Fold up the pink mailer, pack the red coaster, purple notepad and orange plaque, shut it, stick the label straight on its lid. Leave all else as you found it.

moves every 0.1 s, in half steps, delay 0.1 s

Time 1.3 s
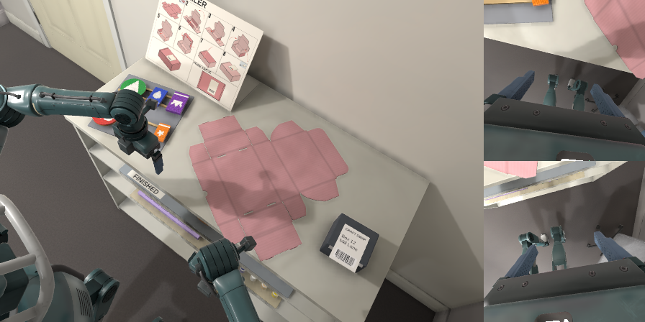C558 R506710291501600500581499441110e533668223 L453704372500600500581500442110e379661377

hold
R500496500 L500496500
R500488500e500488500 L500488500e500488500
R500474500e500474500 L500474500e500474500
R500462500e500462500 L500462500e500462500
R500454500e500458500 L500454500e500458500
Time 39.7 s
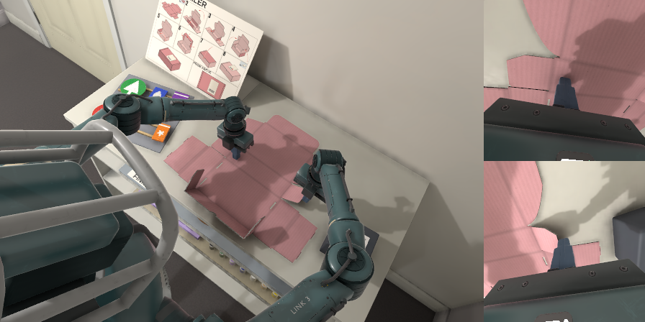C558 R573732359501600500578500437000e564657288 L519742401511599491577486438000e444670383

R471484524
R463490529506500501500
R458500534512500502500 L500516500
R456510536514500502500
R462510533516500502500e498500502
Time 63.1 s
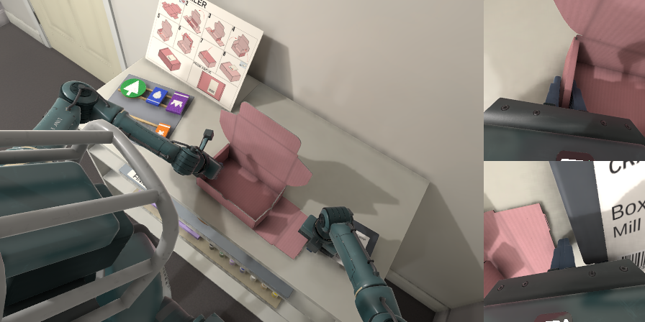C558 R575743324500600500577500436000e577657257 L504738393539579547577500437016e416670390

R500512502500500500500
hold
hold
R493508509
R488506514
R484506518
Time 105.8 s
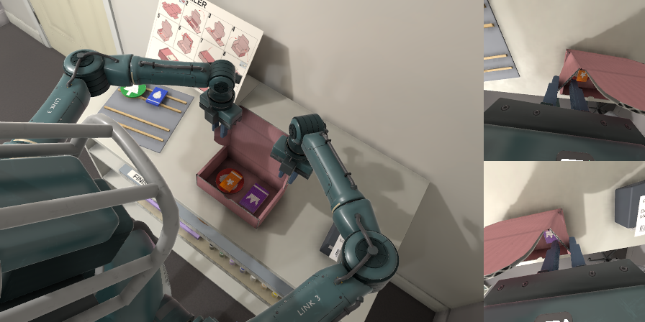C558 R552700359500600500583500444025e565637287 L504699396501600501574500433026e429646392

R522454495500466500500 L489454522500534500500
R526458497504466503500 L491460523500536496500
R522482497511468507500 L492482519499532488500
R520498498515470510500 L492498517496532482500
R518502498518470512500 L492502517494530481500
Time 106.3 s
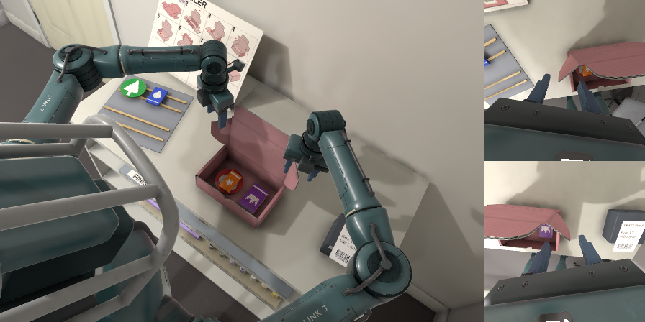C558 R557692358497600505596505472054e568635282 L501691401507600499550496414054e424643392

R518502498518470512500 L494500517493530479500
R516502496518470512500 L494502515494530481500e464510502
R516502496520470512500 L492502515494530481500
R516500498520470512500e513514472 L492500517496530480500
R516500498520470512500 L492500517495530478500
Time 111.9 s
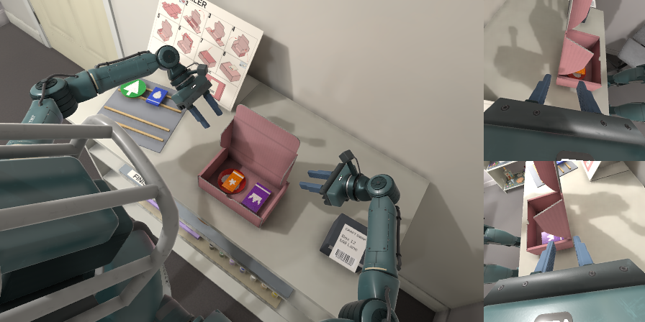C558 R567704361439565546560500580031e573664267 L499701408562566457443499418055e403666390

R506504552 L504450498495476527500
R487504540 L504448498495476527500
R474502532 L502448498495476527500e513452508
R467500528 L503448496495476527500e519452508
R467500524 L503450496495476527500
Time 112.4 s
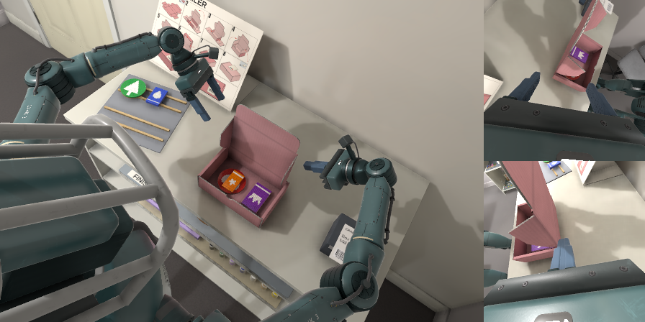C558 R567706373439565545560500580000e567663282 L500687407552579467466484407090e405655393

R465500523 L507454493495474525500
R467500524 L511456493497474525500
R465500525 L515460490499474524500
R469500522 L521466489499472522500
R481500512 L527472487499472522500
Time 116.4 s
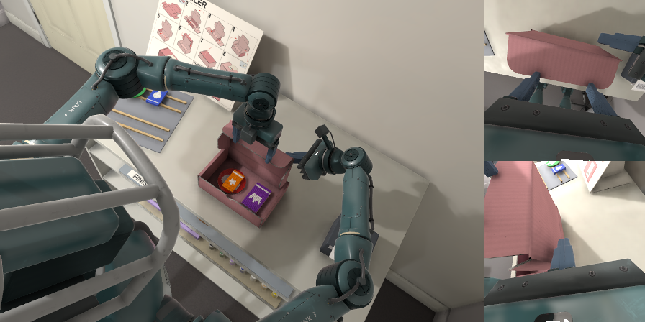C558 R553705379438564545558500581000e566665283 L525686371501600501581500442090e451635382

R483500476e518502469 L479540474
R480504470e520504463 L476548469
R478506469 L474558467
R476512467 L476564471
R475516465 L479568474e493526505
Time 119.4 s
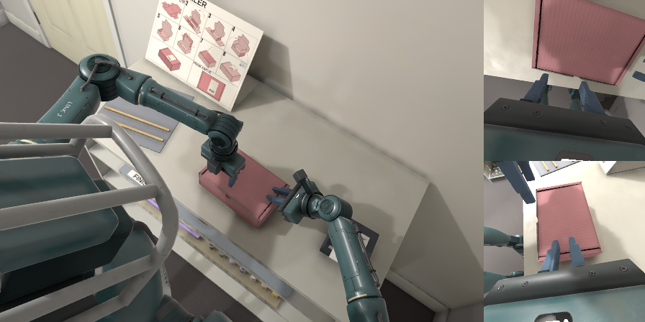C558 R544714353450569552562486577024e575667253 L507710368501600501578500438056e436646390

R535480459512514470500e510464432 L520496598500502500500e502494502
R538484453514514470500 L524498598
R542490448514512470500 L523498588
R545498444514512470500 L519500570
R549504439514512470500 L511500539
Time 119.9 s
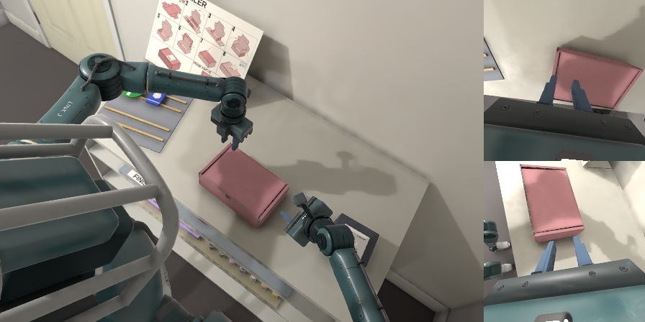C558 R556709339481571568562455564034e577658229 L513709395501600500577500437030e438646389

R549504437514512468500 L503500512
R551504437514514468500
R553504437514514468500
R551502437514514470500
R550502435514514468500
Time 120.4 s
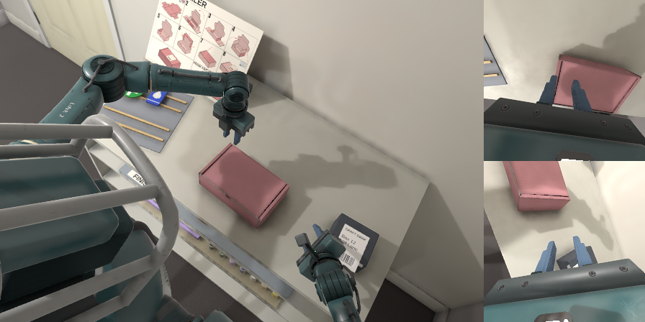C558 R568710323508564577553432551034e571655212 L513709397501600501577500437030e438646389

R547500442514512470500
R542500448513510474500
R540502453511510474500
R537504455511510474500
R535506457511510474500
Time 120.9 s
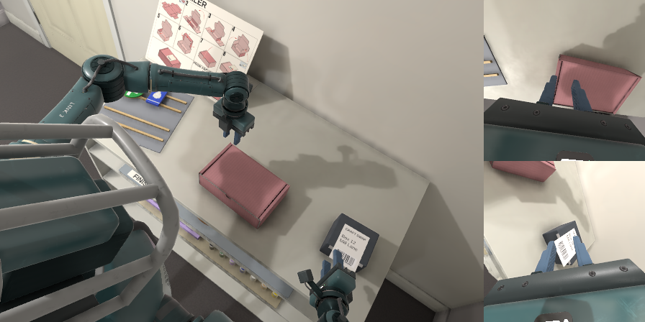C558 R579710308530550581538415538034e564648198 L513709397501600501577500437030e438646389

R530520468513512472500
R524534481514512470500
R516544496514512470500
R509546505513510474500
R503532506508506483500
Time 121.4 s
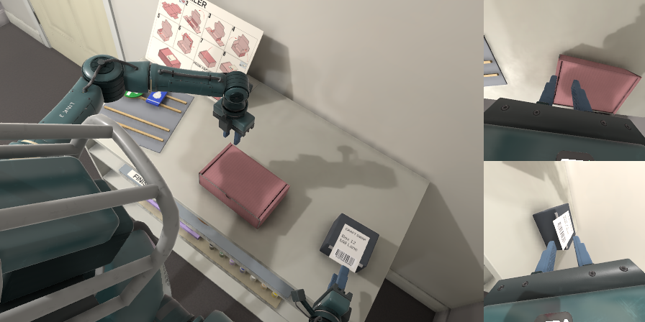C558 R585718302549529582518404524034e565652200 L513709396501600501577500437030e438646389

R500512504
hold
hold
R513504521e508508517
R523510539e514520534
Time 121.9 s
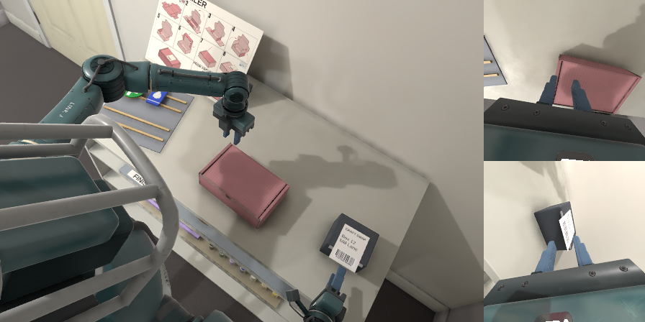C558 R586721303552525582513403521034e567658204 L513709396501600501577500437030e438646389

R525510541
R520508532500500500500
R512502517
hold
R500500500
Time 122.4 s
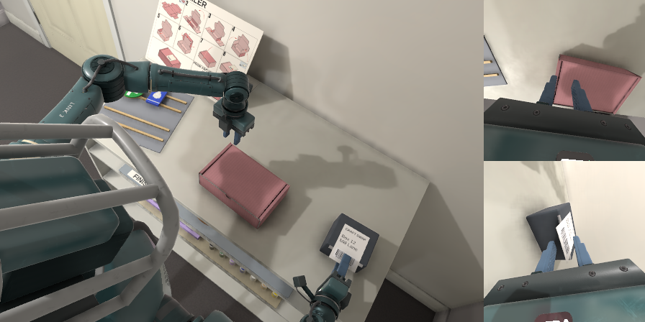C558 R591723311552524582513403521034e569662210 L513709396501600501577500437030e438646389

R500500500500500500466
hold
hold
hold
hold
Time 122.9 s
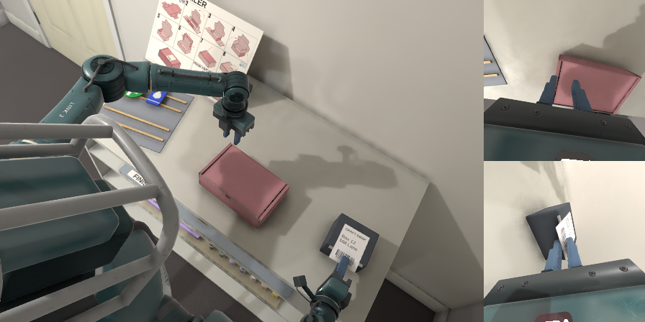C558 R591723311552524582513403521007e569662210 L513709396501600501577500437030e438646389

hold
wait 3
R498510498
hold
hold
R498496498
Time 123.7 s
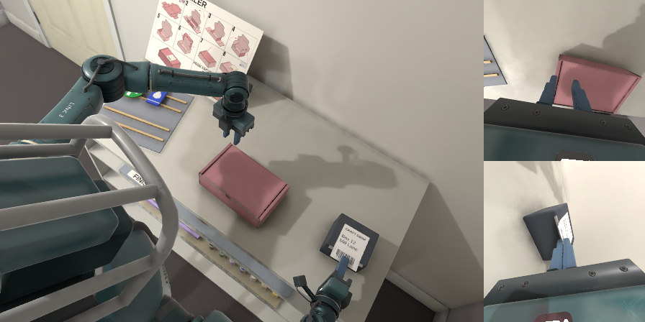C558 R591722312552522582511403519000e569661210 L513709396501600501577500437030e438646389

R496484497
R493470493
R493462489
R492458485
R490458481
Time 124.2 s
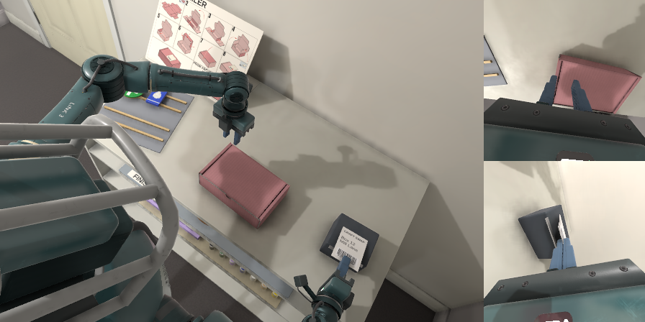C558 R590715310552524582513403521000e568658207 L513709396501600501577500437030e438646389

R487456477
R487458477
R492476487
R498492496
hold
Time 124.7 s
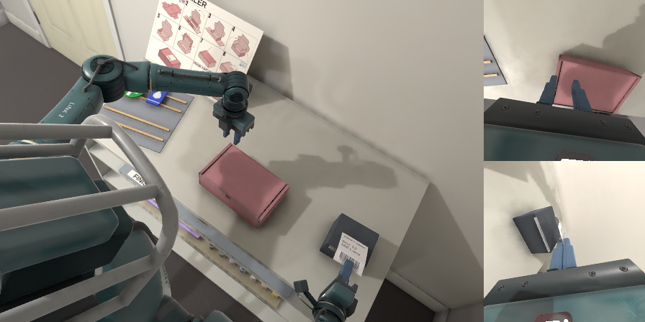C558 R587706305552525582513403521000e565650199 L513709396501600501577500437030e438646389

hold
R475500523500502500500
R448502549
R434502565500502500500
R428502569500504500500
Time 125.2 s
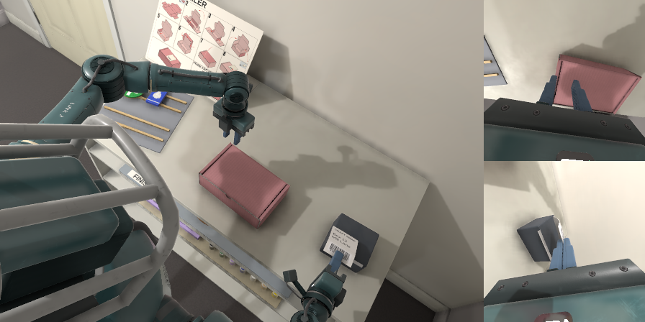C558 R580706312553524581513403520000e567654203 L513709396501600501577500437030e438646389

R426500570498504500500e527560589
R426500570498504500500e520562598
R426500570e509562606
R426502568500502500500
R426498568500504500500
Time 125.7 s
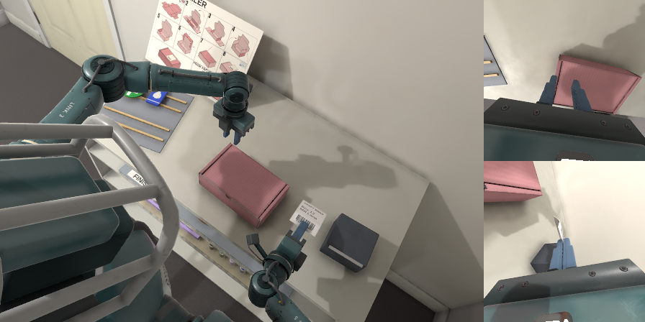C558 R560706331556524579514403520000e573671228 L513709397501600501577500437030e438646389

R428500567500504500500
R428500569500502500500e469550609
R426498570500502500500e462540612
R426498570500504498500
R426500568
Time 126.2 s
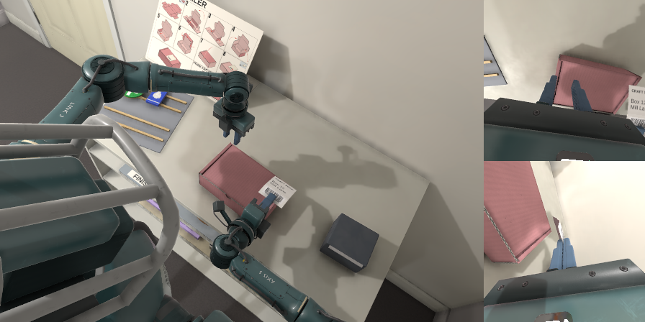C558 R538706352560524577514403520000e563688264 L513709397501600501577500437030e438646389

R431500563500502500500
R440498554500502500500e449516573
R466498531
hold
R500500500500500502500
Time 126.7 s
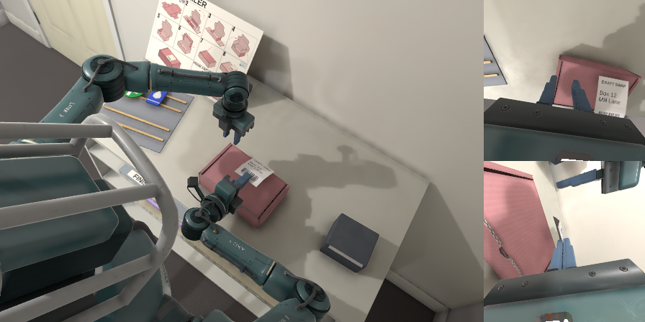C558 R526706363561524575515403519000e553692278 L513709397501600501577500437030e438646389

hold
R498502500
R498510500
R498520498
R498524496
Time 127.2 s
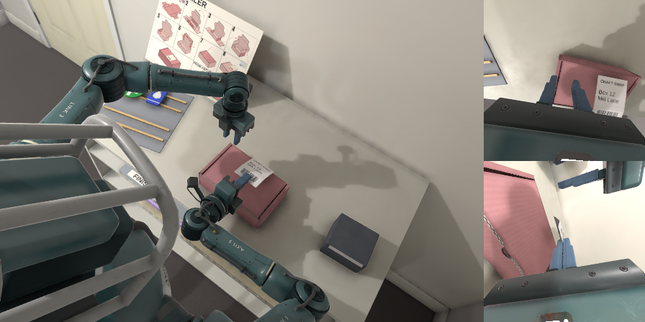C558 R526707363561525575515403519000e553693278 L513709396501600501577500437030e438646389

R496524497500502500500 L503500496
R495522495 L526506479
R493522493 L551510459
R495522491 L571514443e571502469
R495522491e496506497 L579518436
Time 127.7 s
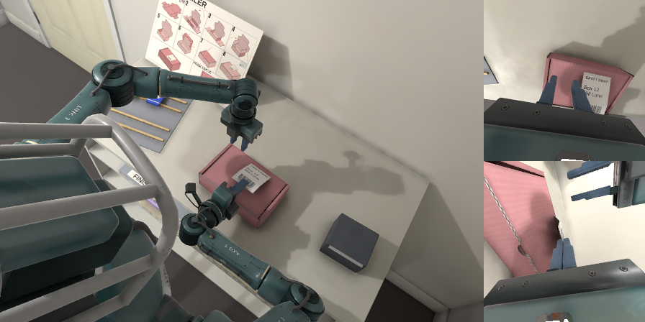C558 R524714362562525575516403519000e551696277 L521710390501600501577500437030e444647387

R495522493 L571528441
R496522497 L555542455
R496522497 L533552474
R498516496500500500512 L517554488
R498510498 L505544495
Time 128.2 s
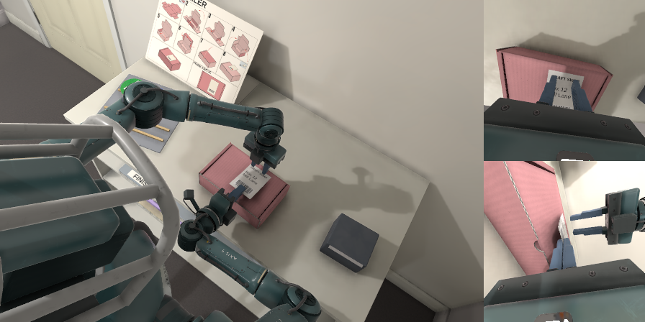C558 R523719360561525575516403519000e549698276 L535721378501600501578500437030e461652376

L502528500
R500500500 L500512502
L500512502
hold
hold
hold
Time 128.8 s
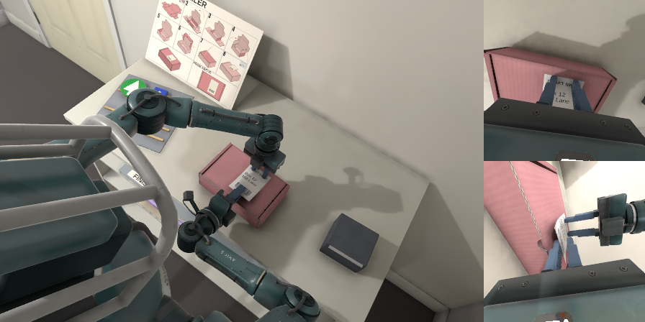C558 R523720360561525575516403519012e549698275 L536725378501600501578500437030e462655374

hold
hold
hold
R502502504
hold
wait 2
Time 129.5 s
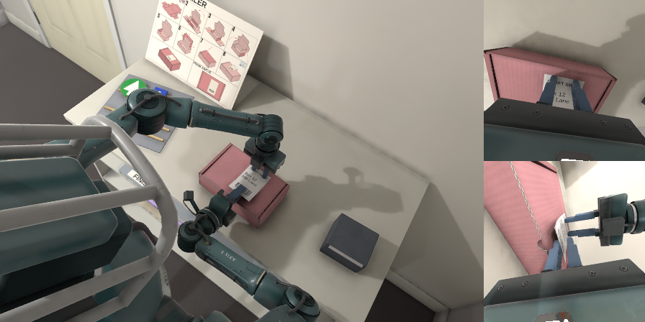C558 R523720360561525575516403519012e549698275 L536725378501600501578500437030e462655374

R488498485
R480496468
R494492454
R519486445500500498538e532490464 L498510500
R545482438e550476447 L495498495
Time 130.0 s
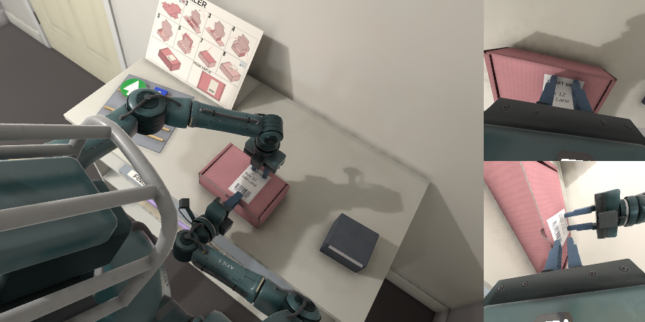C558 R521719352561525575516403519012e550699273 L536725378501600501578500437030e462655374

R566476435500500500500e562466430 L491486489
R584474443e564454419 L483490480
R591474454e560444416 L479504474
R596476462e552438415 L484518484
R598478465e544434414 L493518495
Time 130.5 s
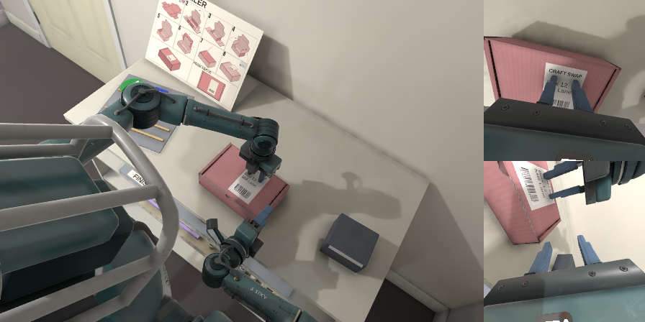C558 R542712337561524575515403519050e565689254 L532724374501600501577500437030e459654377

R600478465e533432413 L495498495
R599480467500502502500e524434414 L490488487
R587480471e513442424 L485490480
R571482475e506452439 L481504476
R544490484 L486518484
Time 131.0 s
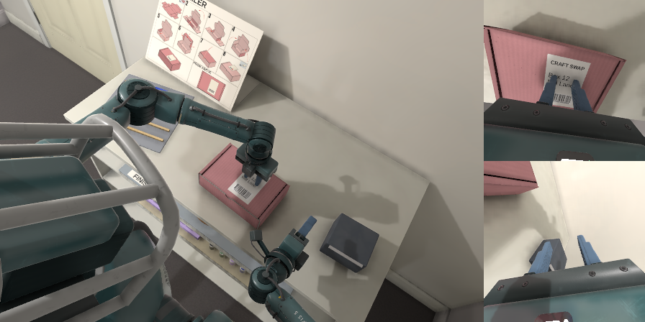C558 R567706328561525575515403519050e573671231 L529723370501600501577500437030e456653379

L495518493
L495500495
L488488487
L483492480
L481504476
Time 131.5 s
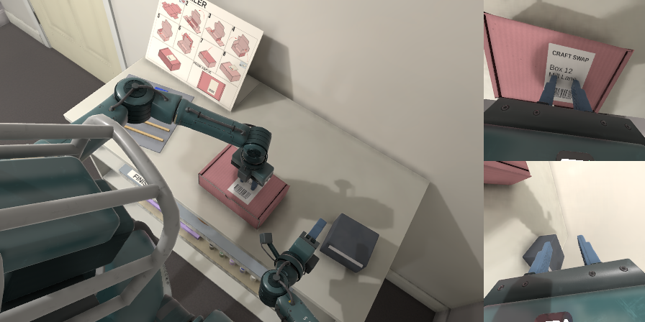C558 R570705327561525575516403519050e574668226 L527724367501600501577500437030e454654380

L486518484
L495516495
L495500493
L490488487
L486492482
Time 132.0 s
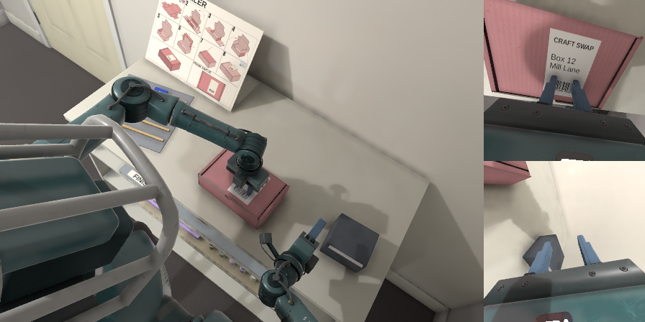C558 R570705327561525575515403519050e574668226 L524725363501600501577500437030e453654382

L483506478
L488518485
L496518497
L498516500
Le504502498
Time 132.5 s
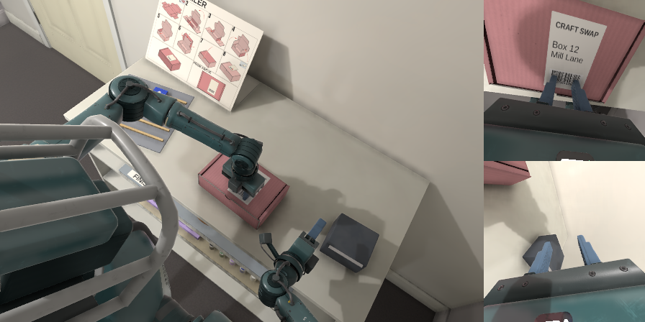C558 R570705327562525575515403519050e574668226 L521725360502600502577500437030e451654382

hold
hold
hold
hold
L498492500
L494468501498498502530
